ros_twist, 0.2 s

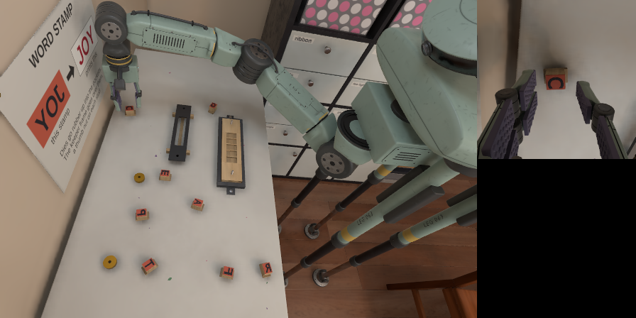R 849 -180 55, 0 -1 -100, -98 -18 0, 44. Base. Camera 634 431 658, -16 -57 -80, -98 3 18

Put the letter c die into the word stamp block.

twist: {linear: {x: 0.011, y: -0.004, z: -0.059}, angular: {x: 0.00, y: 0.01, z: 0.17}}
gripper: {position: 0.040}
cmd_vel: {linear: {x: 0.000, y: 0.000}, angular: {z: 0.00}}
